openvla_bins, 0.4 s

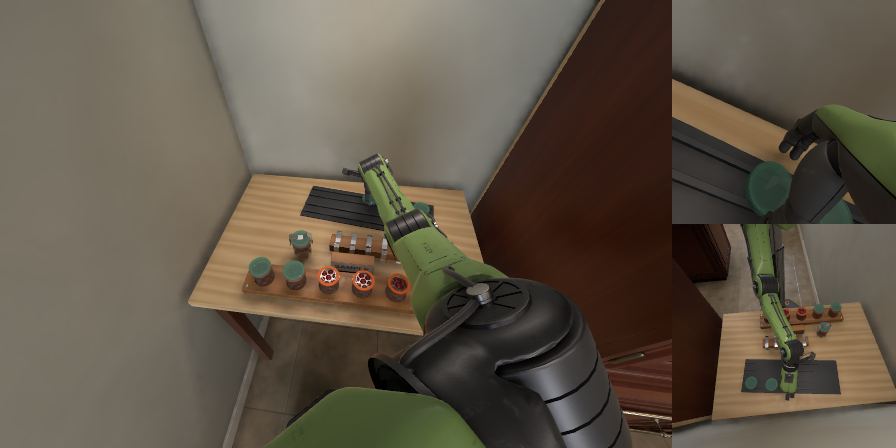R 130 -114 941, 0 64 77, 36 -71 60, 71, tips 15 3 124, 24 90 125, 7 90 125, -10 40 66. Base. Camera 698, 0 -64 -77

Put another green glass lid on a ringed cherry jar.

128 135 137 128 125 124 176 128 131 128 128 124 128 128 125 128 128 128 128 128 128 128
